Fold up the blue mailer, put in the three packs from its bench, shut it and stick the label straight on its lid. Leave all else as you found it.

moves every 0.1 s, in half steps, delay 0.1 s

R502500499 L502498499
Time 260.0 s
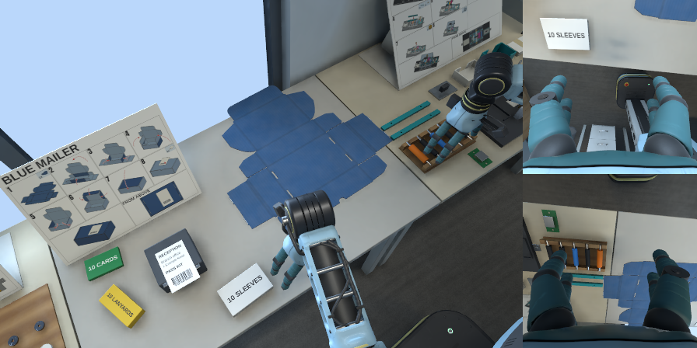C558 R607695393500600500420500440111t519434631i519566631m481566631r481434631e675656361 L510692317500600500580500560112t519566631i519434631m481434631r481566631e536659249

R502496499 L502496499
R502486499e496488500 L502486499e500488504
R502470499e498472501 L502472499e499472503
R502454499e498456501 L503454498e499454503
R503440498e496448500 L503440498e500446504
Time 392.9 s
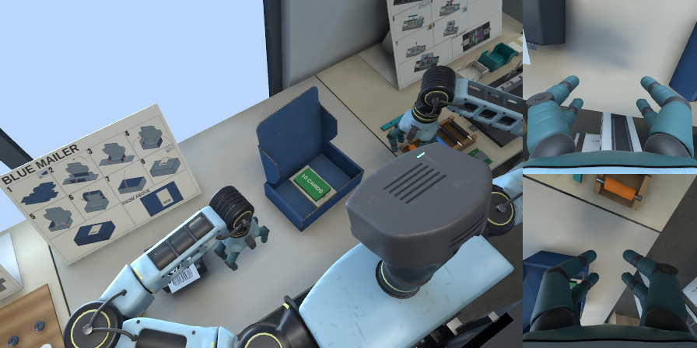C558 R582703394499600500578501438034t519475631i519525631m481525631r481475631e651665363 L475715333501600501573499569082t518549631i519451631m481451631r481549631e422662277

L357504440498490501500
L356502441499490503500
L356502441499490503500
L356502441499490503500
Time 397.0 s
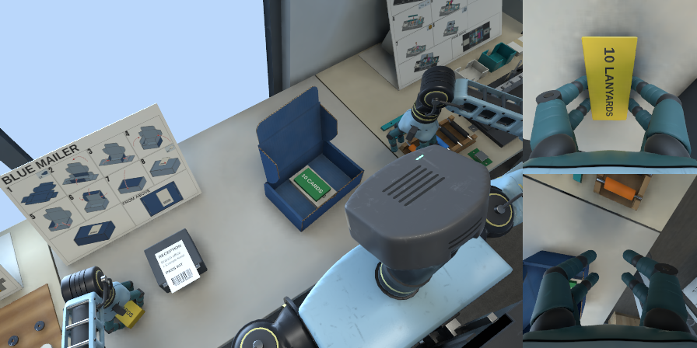C558 R582703394499600500578501438034t519475631i519525631m481525631r481475631e650666364 L397739302500600500559500581046t518530631i519468631m481468631r481531631e430666235

hold
L502462499
L502424499
L503386501
L512374504500502500500
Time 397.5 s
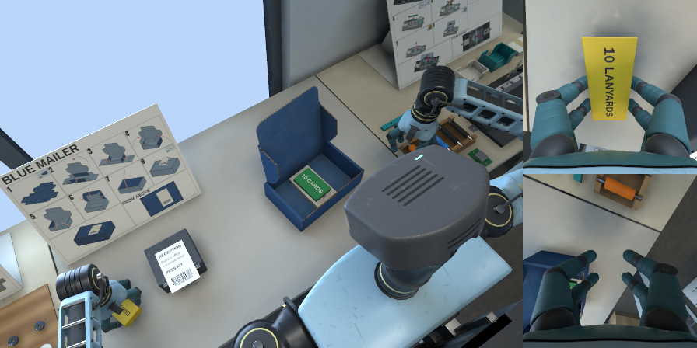C558 R582703394499600500578501438034t519475631i519525631m481525631r481475631e650666364 L397734302500600500559500581045t518530631i519469631m481469631r481530631e430666234

L541392517500508500500
L575422534500516500500
L603456549499520498500
L620480558499524498500
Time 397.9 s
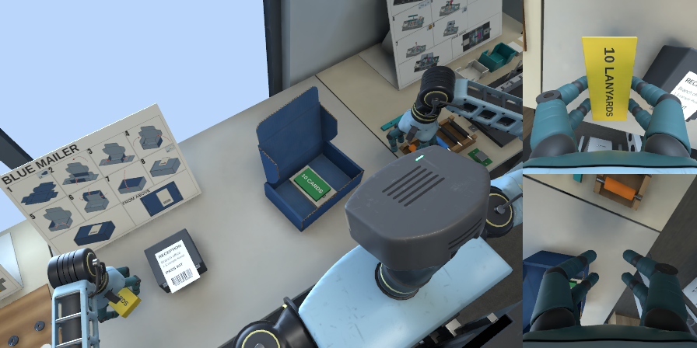C558 R582703394499600500578501438034t519475631i519525631m481525631r481475631e650666364 L402717305499600501562500578045t518530631i519469631m481469631r481530631e431664233

L626492561499524498500
L631498560499526498500
L631500560501526497500
L631500560501526497500
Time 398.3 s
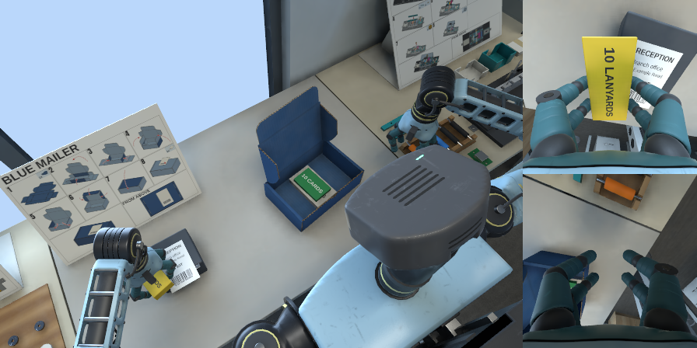C558 R582703394499600500578501438034t519475631i519525631m481525631r481475631e650666364 L424714316499600500573501568045t518530631i519469631m481469631r481530631e428665239

Re500502500 L634500561501526497500e471504583
L631500560502526499500e474504596
L617500553502522499500e480500597
L594500543502518499500
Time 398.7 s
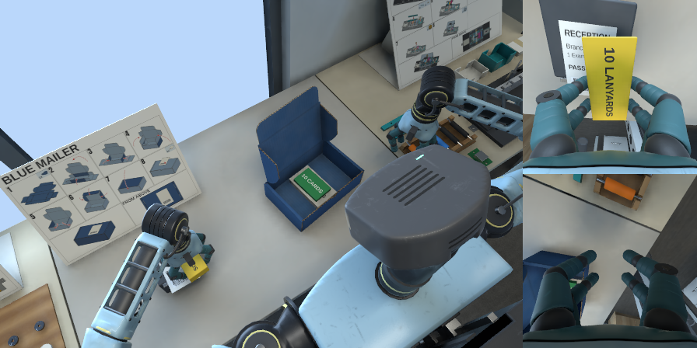C558 R582703394499600500578501438034t519475631i519525631m481525631r481475631e650666364 L445714326499600500582501557045t518530631i519469631m481469631r481530631e423666251

L561498526501512497500
L532498511
hold
hold
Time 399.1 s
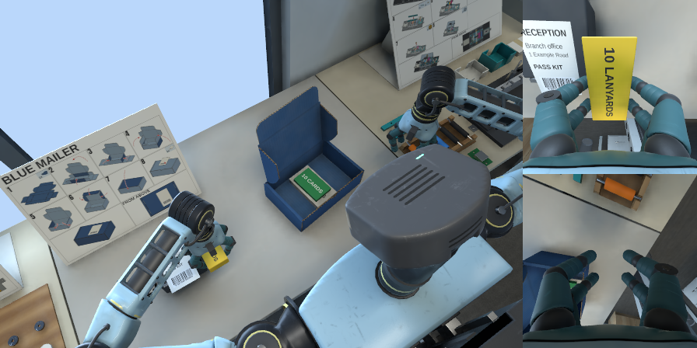C558 R582703394499600500578501438034t519475631i519525631m481525631r481475631e650667364 L455714330500600500586500552045t518530631i519469631m481469631r481530631e422666262

L502500499
hold
B500497502
B498486506
B496472513
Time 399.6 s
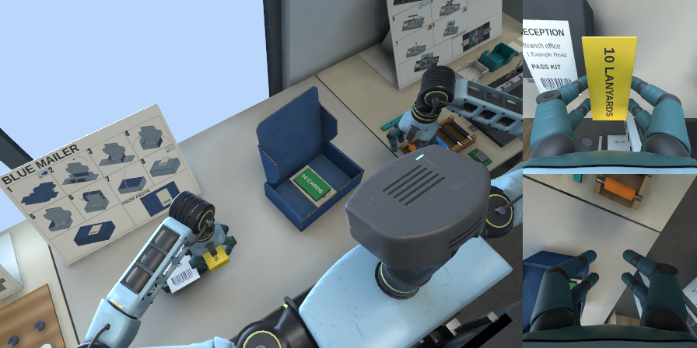C558 R582703394499600500579501438034t519475631i519525631m481525631r481475631e650667364 L456714331500600500586500551045t518530631i519469631m481469631r481530631e422666262

B494458519
B493448524
B493441527
B493439528
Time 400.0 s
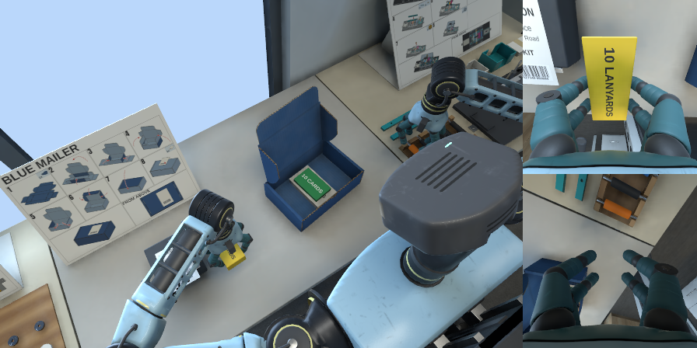C558 R591703401499600500581501442034t519475631i519525631m481525631r481475631e661667375 L468714332500600500583500556045t518530631i519469631m481469631r481530631e437666263

B493442527
B494450524
B495461518
B497475511
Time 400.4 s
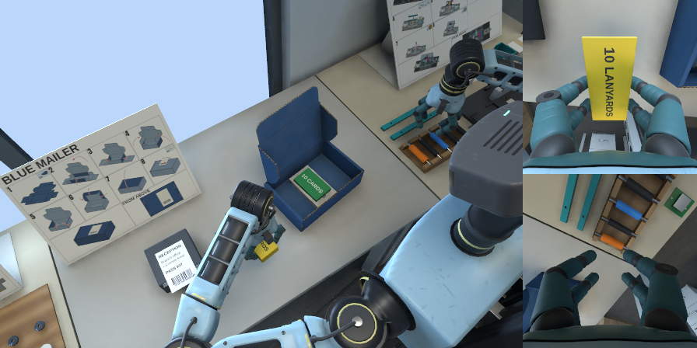C558 R602703414499600500585501448034t519475631i519525631m481525631r481475631e675667394 L485714336500600500579500561045t518530631i519469631m481469631r481530631e461666264

hold
hold
hold
hold
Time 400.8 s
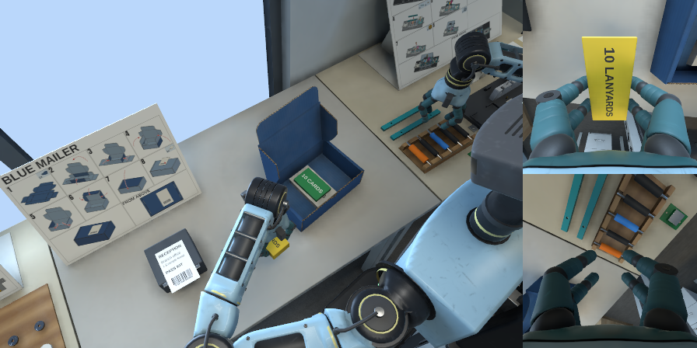C558 R607703419499600500587501450034t519475631i519525631m481525631r481475631e678666399 L491714338500600500577500563045t518530631i519469631m481469631r481530631e467666264

hold
hold
hold
hold
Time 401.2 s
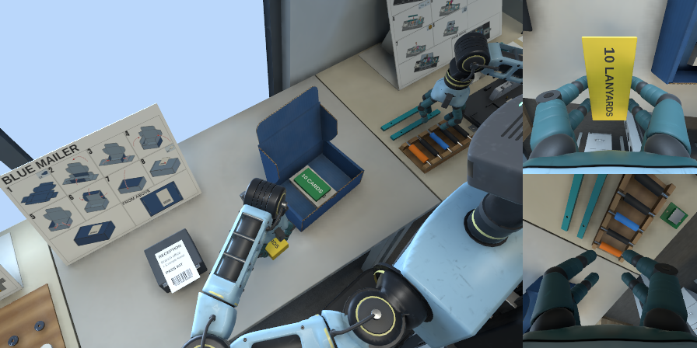C558 R607703418499600500587501450034t519475631i519525631m481525631r481475631e678667399 L491714337500600500577500563045t518530631i519469631m481469631r481530631e467666265

L533498515
L569496535
L601496562
L613494581
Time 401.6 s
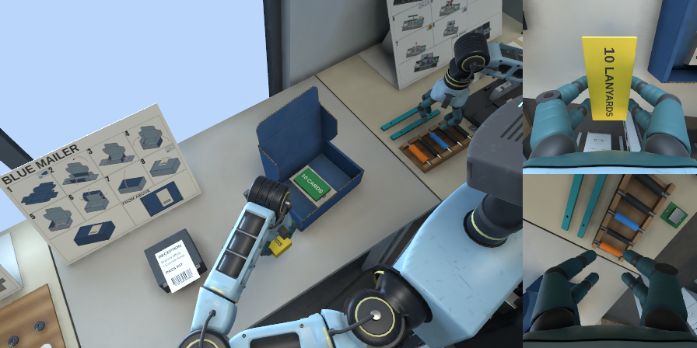C558 R606703418499600500587501450034t519475631i519525631m481525631r481475631e678667399 L493714338500600500577500563045t518530631i519469631m481469631r481530631e466666269

L615494591
L613494597e524496661
L598494606e538492653
L578492616
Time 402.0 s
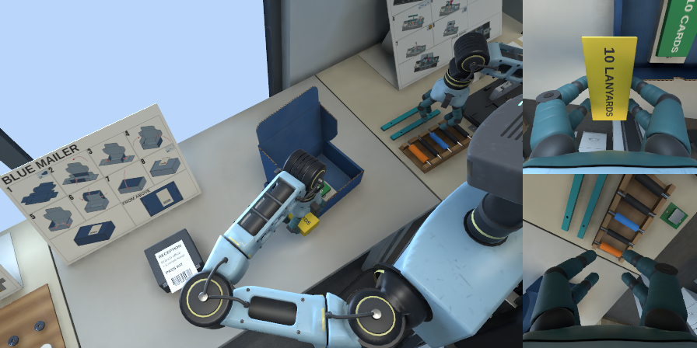C558 R606703418499600500587501450034t519475631i519525631m481525631r481475631e678667399 L513714354500600499577501563045t518530631i519469631m481469631r481530631e467667294

L550490631
L526492634
L510510611
L503528578
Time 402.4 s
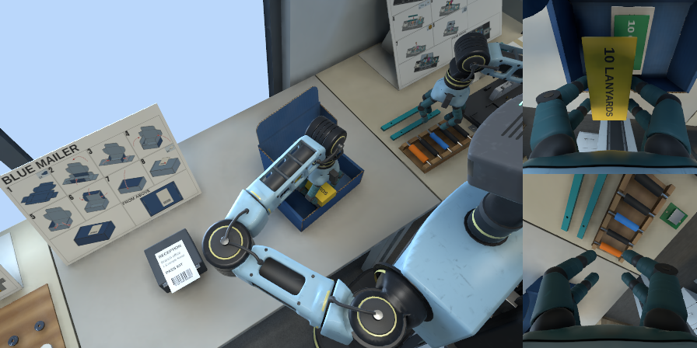C558 R606703418499600500587501450034t519475631i519525631m481525631r481475631e678666399 L523713371500600499577501563045t518530631i519469631m481469631r481530631e475665316

L500528542
L499518517
hold
hold
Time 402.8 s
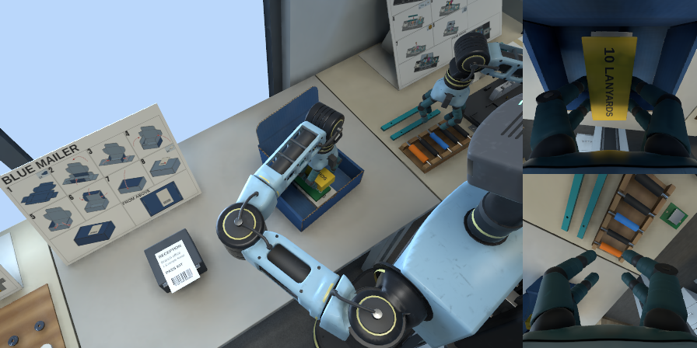C558 R606703418499600500587501450034t519475631i519525631m481525631r481475631e679666399 L524716385500600499577500563045t518530631i519469631m481469631r481530631e480667322

hold
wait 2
L498498497
hold
hold
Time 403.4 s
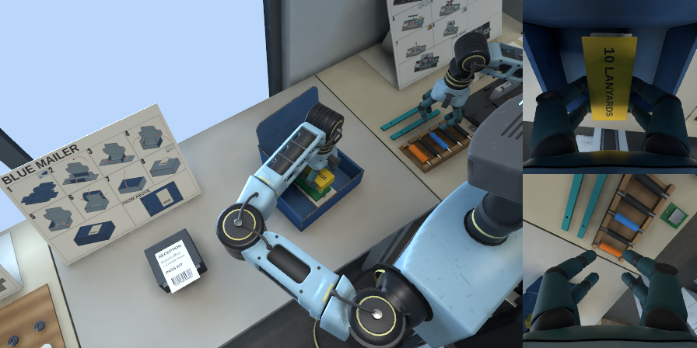C558 R606703418499600500587501450034t519475631i519525631m481525631r481475631e679667399 L524717385500600500577500563045t518530631i519469631m481469631r481530631e480667322

hold
L501520497
L502544496
L502564496
L501568497
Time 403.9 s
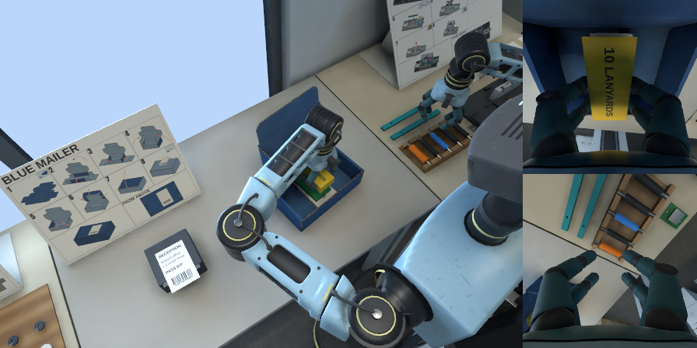C558 R606703418499600500587501450034t519475631i519525631m481525631r481475631e679667399 L524719385500600500577500563045t518530631i519469631m481469631r481530631e480668322

L501556497
L501542497
hold
hold
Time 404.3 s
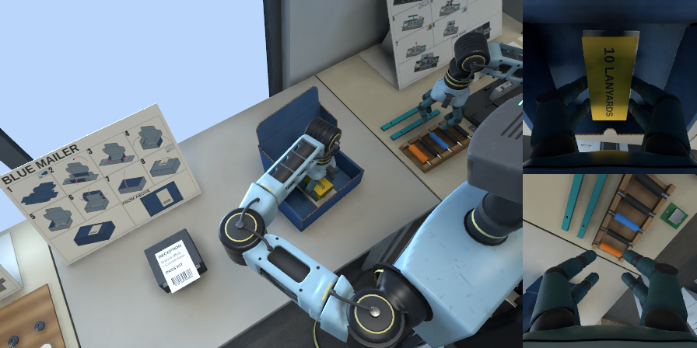C558 R606703418499600500587501450034t519475631i519525631m481525631r481475631e679667399 L524729385500600500577500563045t518530631i519469631m481469631r481530631e480673322

hold
hold
L498504497500502500500t500493499i500512498m500512498r500488498
R498498497 L499506498t500499500i500499500m500499500r500499500
R498496497 Lt500502500i500498500m500498500r500502500
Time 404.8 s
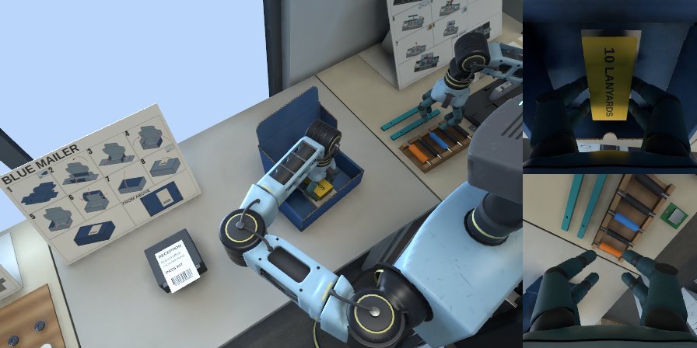C558 R606703418499600500587501450034t519475631i519525631m481525631r481475631e679666399 L524731385500600500577500563046t518530631i519468631m481469631r481531631e480673322

R496496498 L501500497500500500500t500504500i500496500m500496500r500504500
R496496498 L500466496t500509500i500493500m500493500r500509500
L501426490t500509500i500492500m500492500r500509500
R497496495501502502500 L505402462t500505500i500496500m500495500r500505500
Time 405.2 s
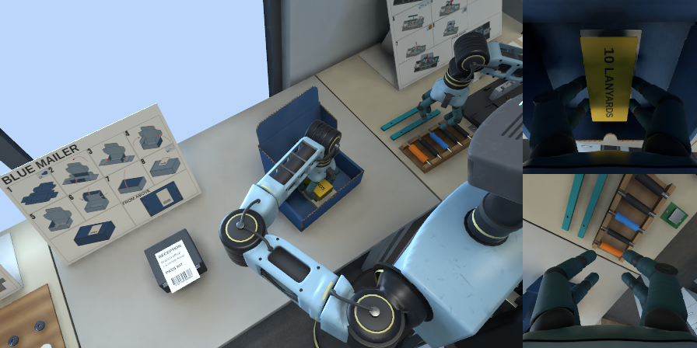C558 R606702418499600500587501450034t519475631i519525631m481525631r481475631e678666399 L524730385500600500578500563055t518535631i519464631m481464631r481535631e480673322

L506406426m500498500
R497496495 L499432388500494500500
R492494495 L486460366498484501500
R473482491504504502500 L457476362497466499500
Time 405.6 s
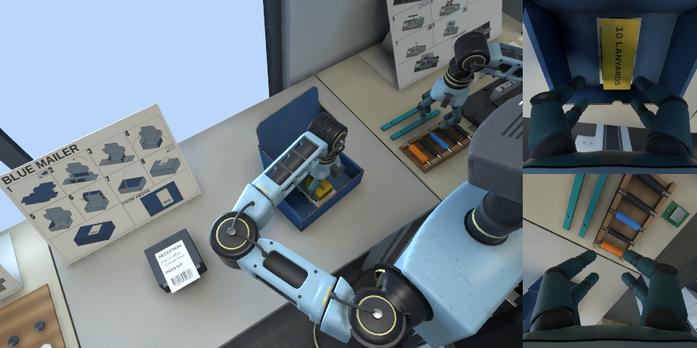C558 R606702418498600500586502450034t519475631i519525631m481525631r481475631e678666399 L525717378500600501578499563065t518540631i519460631m481460631r481540631e476667316

R449466486506508506500 L431478369497448499500
R422448480511512510500 L410476377497436499500
R404436474513514513500 L402476379497428499500
R393430472512516516500 L399476381497426499500
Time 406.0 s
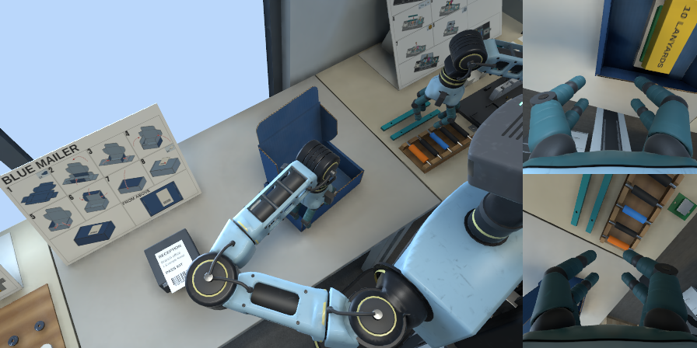C558 R601699417496600503585504447034t519475631i519525631m481525631r481475631e674663404 L517712357500600502564499577064t518540631i519460631m481460631r481540631e467666295

R391426471512516516500 L397474382497424499500
R391426471512516516500 L397474382496426500500
R391426471513516518500e404428535 L397474382496424500500
R391428471513518518500 L397474382497424499500
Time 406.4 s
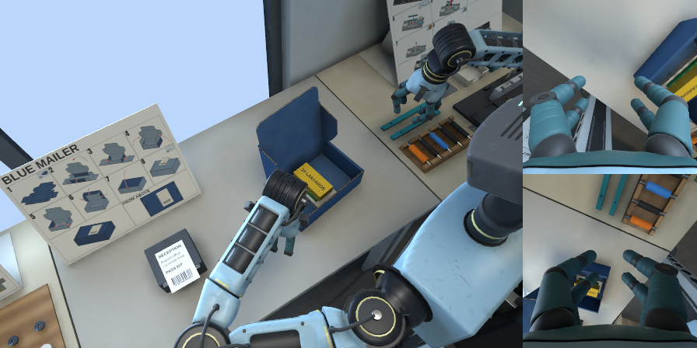C558 R581686413489599511578516440034t519475631i519525631m481525631r481475631e660653413 L499707336500600502522498597064t518540631i519460631m481460631r481540631e467665266

R391428471513518518500 L399474386497426499500
R391428471513518518500 L411476397498434501500
R389428472513516518500 L427480416498446501500
R390426474513516518500 L454488444498464501500
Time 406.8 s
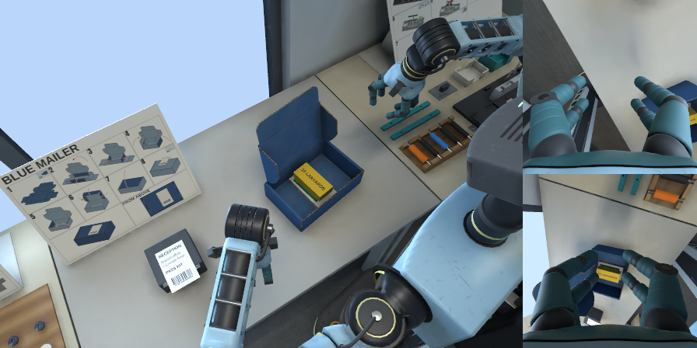C558 R563674408482596520570527434034t519475631i519525631m481525631r481475631e644641417 L482703317501600501481499598064t518540631i519460631m481460631r481540631e477664242

R393428474513516518500
R405436476512514516500
R423448482511512514500
R450466488 L502498499498500501500
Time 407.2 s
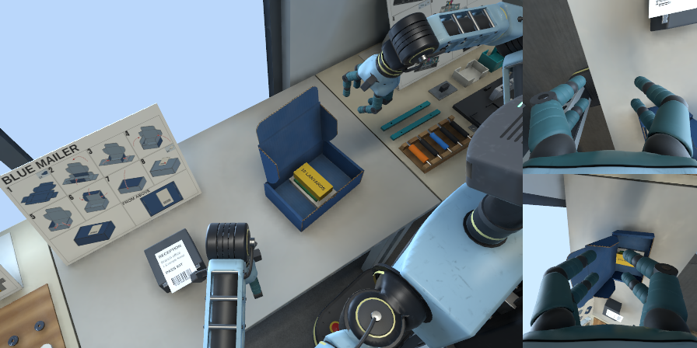C558 R544662404476593529561538430034t519475631i519525631m481525631r481475631e627632415 L476702311500600501466499594064t518540631i519460631m481460631r481540631e482663236

hold
hold
hold
hold
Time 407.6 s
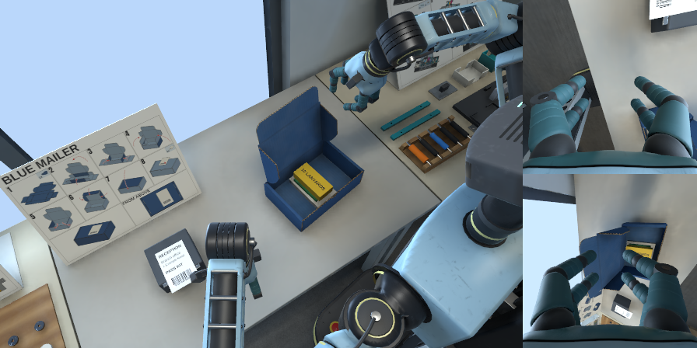C558 R538658403474591533557542430034t519475631i519525631m481525631r481475631e621628413 L476702310500600500466500594064t518540631i519460631m481460631r481540631e481663236

hold
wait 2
R506500501 L506498501
hold
hold
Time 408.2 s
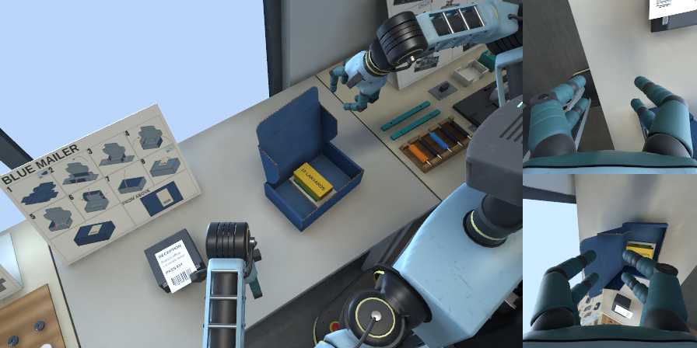C558 R538658403473591533557542430034t519475631i519525631m481525631r481475631e621629413 L476702310500600500466500594064t518540631i519460631m481460631r481540631e481663236

hold
hold
R470496516508500505500e481492493 Lt500494500i500506500m500506500r500494500
R435494533513500511500e461490491 Lt500498500i500502500m500503500r500498500
R408492545518500515500e445490487 Lt500493500i500511499m500511499r500490499
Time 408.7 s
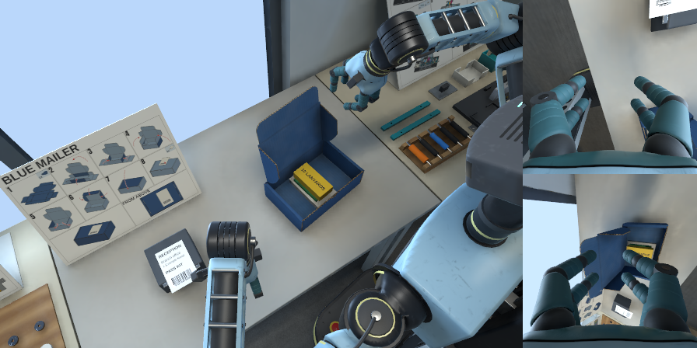C558 R537658404473590533557543430034t519475631i519525631m481525631r481475631e621628413 L476702311500600500466500594062t518539631i519461631m481461631r481539631e481663236

R397492549519500516500 Li500505500m500505500r500495500
R398492551520500518500 Lt500495500i500505500m500505500r500495500
R398490551521500520500 Lt500495500i500504500m500504500r500496500
R398490551523500519500 Lt500494500i500509499m500509499r500491499
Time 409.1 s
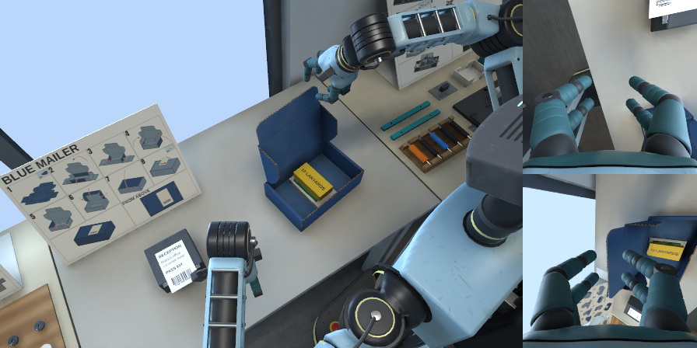C558 R521657412467585542553553434034t519475631i519525631m481525631r481475631e611627411 L476702311500600500466500594049t518533631i519468631m481468631r481532631e481663236

R403494548521498520500 Lt500498500i500502500m500502500r500498500
R430514536516498514500 Lt500494499i500508499m500508499r500491499
R463538520511500510500 Lt500501501i500498501m500498501r500502501
R491554508 Lt500501501
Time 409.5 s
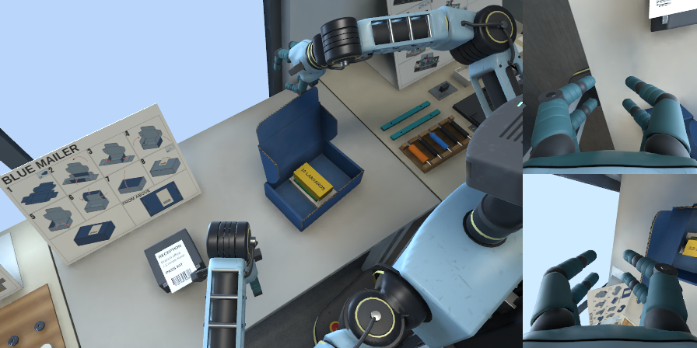C558 R506656419460577549549564440034t519475631i519525631m481525631r481475631e601629408 L476702311500600500466500594039t518528631i519473631m481473630r481527631e481663236

R505556497506500506500
R519538481506500506500 Lt500501500i500498500r500502500
R532516464510500508500
R552500440515500512500
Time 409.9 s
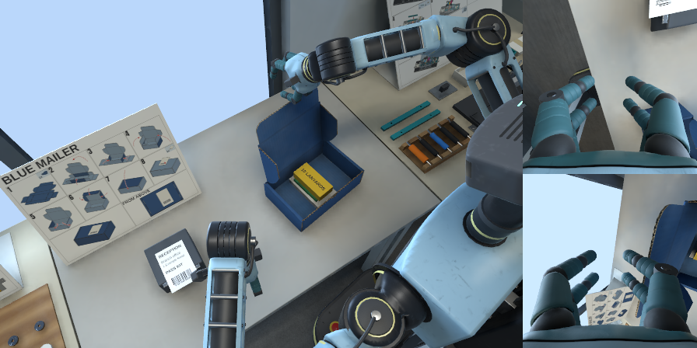C558 R504665420457573553546568443034t519475631i519525631m481525631r481475631e601631410 L476702311500600500466500594041t518529632i519472631m481472631r481529631e481663236

R569494420520500518500e546472498
R577498411525500522500e542468493
R575506412529500524500m500501501
R559514431528500523500i500502500
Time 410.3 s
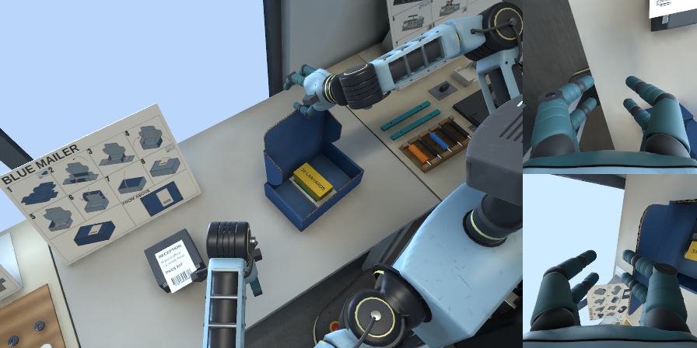C558 R513664409451563560540578451033t519475631i519524631m481524630r481475631e608628410 L476702311500600500466500594041t518529631i519471631m481472631r481529631e481663236

R538518455527500521500
R524526474521500515500i500504500m500503501
R516534483517500513500m500505501
R510546489i500508502m500508502
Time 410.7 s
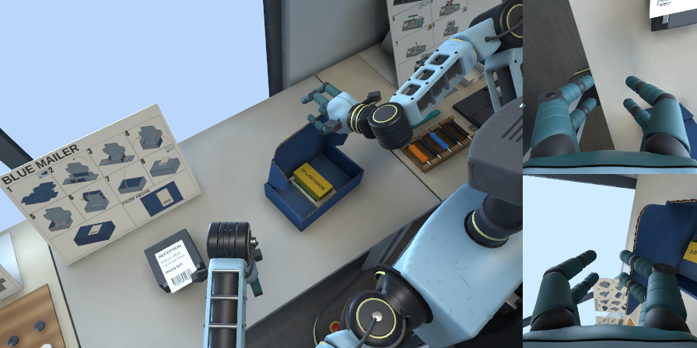C558 R520665399443546569529589465029t519475631i519520630m481520630r481475631e610625409 L476702310500600500466500594041t518529631i519471631m481472631r481529631e481663236

R507556496i500512503m500512503
R501566502490500492500i500518505m500518505
R496574509476502480500i500524506m500524506e488524512
R491564515455502462500i500524505m500524505e502526518
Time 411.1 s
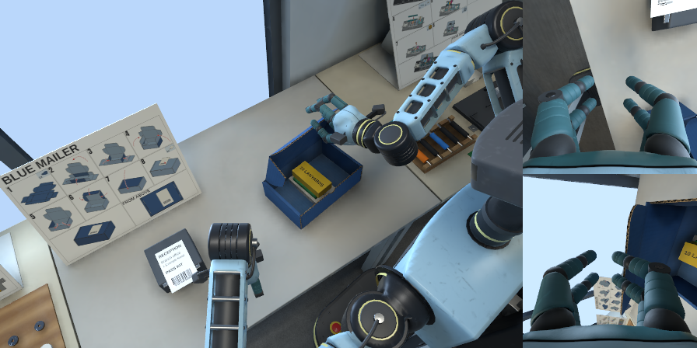C558 R522672397442542570527591468022t519475631i519513628m481513628r481475631e607626409 L477702310500600500466500594041t518529631i519471631m481472631r481529631e481663236

R491548515437502447500i500518502m500518502e504528518
R491538515421500436500
R489534516412500430500i500507500m500508500
R489536516406500426500i500502500m500504500
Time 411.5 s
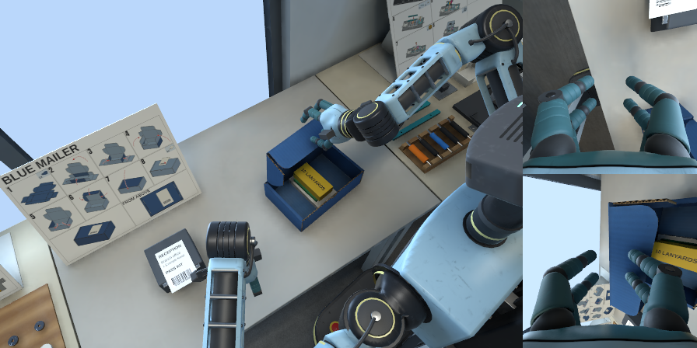C558 R521682399458574553547568443043t519475631i519534632m481533632r481475631e607631412 L476702311500600500466500594041t518529631i519471631m481472631r481529631e481663236

R489538513405498425500i500496500m500501500
R496538505407498428500i500490499m500498500
R501538497415498435500i500490499m500496500
R507532489436500450500i500490499m500494500
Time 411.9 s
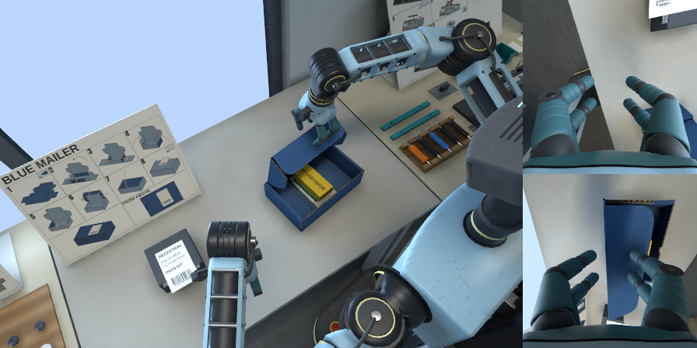C558 R520688401497600505563506423043t519475631i519534632m481535632r481475631e596640412 L476702311500600500466500594041t518529631i519471631m481472631r481529631e481663236

R512528485456500466500i500492499m500494500
R512518488477500481500i500493499m500494499
Ri500493499m500494499
Rm500494499
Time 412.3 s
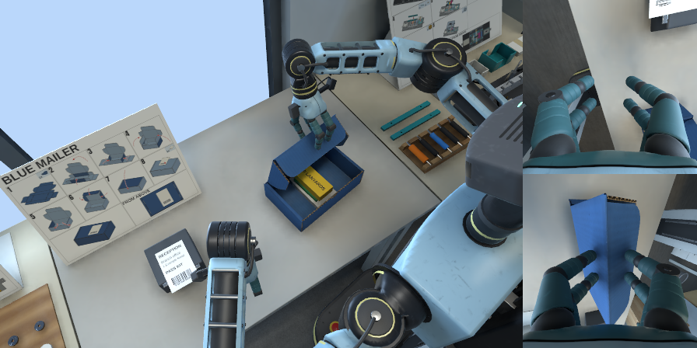C558 R522692398521594474560467427037t519475631i519528631m481529632r481475631e586648409 L476702311500600500466500594041t518529631i519471631m481472631r481529631e481663236

Rt500501500i500495499m500496499r500501500
Rt500505499i500492498m500492498r500507499
Rt500506499i500491498m500490498r500509498
R508508490509500506500
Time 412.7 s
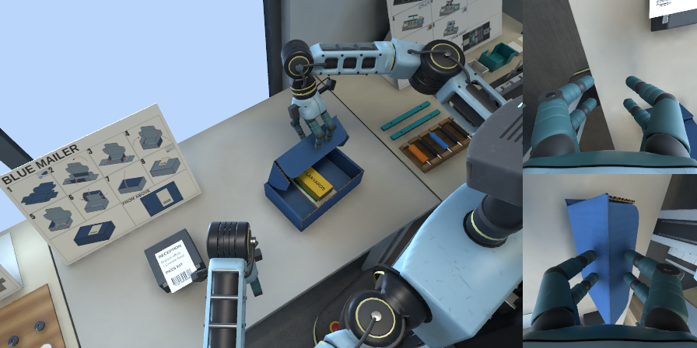C558 R522692398522594473560466427035t519475631i519527631m481528631r481476631e586649409 L476702311500600500466500594041t518529631i519471631m481472631r481529631e481663236

R519516474519500516500i500491498
R532524460534500528500m500492498r500506499
R541532449544500537500i500493498m500493498r500504499
R545542447548500541500t500501500i500495499m500495499r500501500
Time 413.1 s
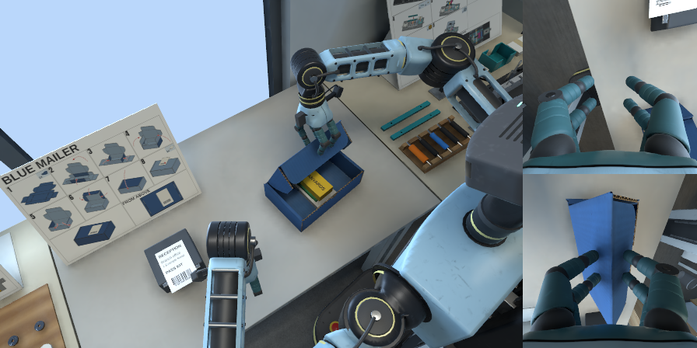C558 R524695394512598486562481424031t519478630i519525631m481526631r481479630e592647412 L476702311500600500466500594041t518529631i519471631m481472631r481529631e481663236

R545550447549500542500t500499500i500497499m500497499r500500501
R541556452549500542500i500498500m500498500r500499501
R538562455551500541500t500499500i500499500m500499500r500499501
R533564461548498541500t500499500r500499500
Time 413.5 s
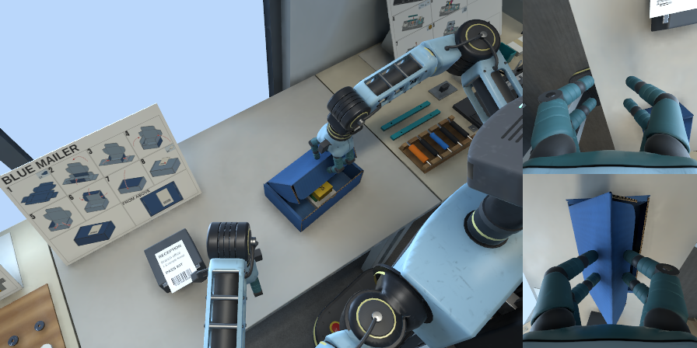C558 R530701387491599511562514423032t519477630i519525631m481526631r481478630e603642416 L476702310500600500466500594041t518529631i519471631m481472631r481529631e481663236

R528562466545498538500i500499500m500499500
R524558474540498534500t500503500i500495499m500495499r500504499
R520552479535500530500t500505499i500492498m500492498r500509498
R516538483519500516500e465498484
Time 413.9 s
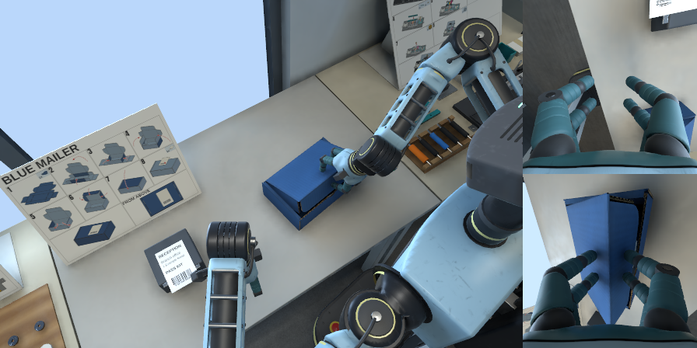C558 R534713382468586539555550433034t519476631i519526631m481527631r481475631e601640414 L476702311500600500466500594041t518529631i519471631m481472631r481529631e481663236

R512522485493500497500
R513512487473500479500m500494499r500507498
R513516487463500471500t500502500i500496500m500497500r500505499
R512522488464500473500t500502500m500498500
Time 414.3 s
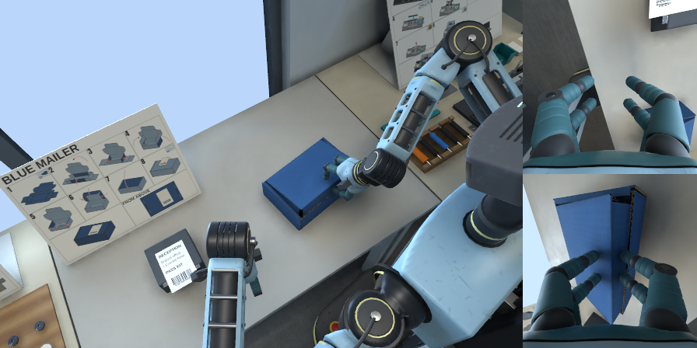C558 R536717380470588537555548432025t519479630i519520629m481521630r481480630e598640413 L476702311500600500466500594041t518529631i519471631m481472631r481529631e481663236

R510528489469498477500
R507528493478500483500i500501500r500501500
R506526494487500489500t500497500i500502500m500502500r500498500
R505520497493500493500i500503501m500502501
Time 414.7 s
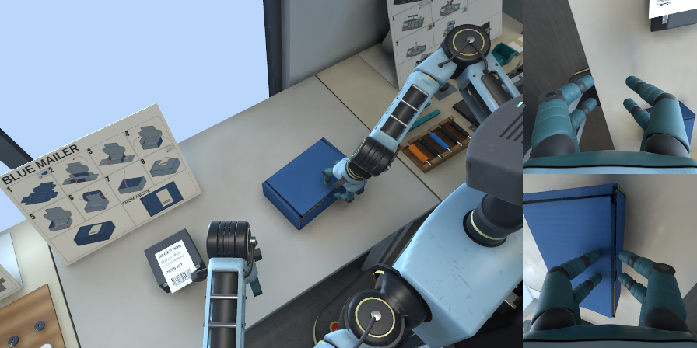C558 R537721378481595523560530426024t519479630i519520630m481520630r481480630e600645416 L476702311500600500466500594041t518529631i519471631m481472631r481529631e481663236

R504512500m500502501r500497501
R503506501t500498501i500504501m500504501r500496501
Rr500495501
Rm500502500
